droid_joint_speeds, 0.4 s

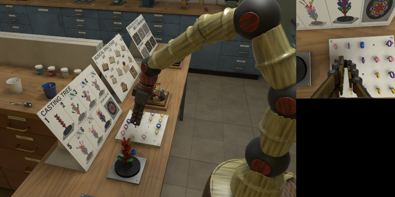R joints 27 -1 28 104 13 38 -35, 525 -205 935, 24 3 -97, -1 -100 -3, 7. Torso joints 108. Base. Camera 281 589 1594, 19 -81 -55, -97 -23 0

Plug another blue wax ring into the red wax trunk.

[0.21, 0.01, -0.05, -0.05, 0.95, 0.85, -0.54, 1.00, 0.000, 0.000, 0.000, 0.000]
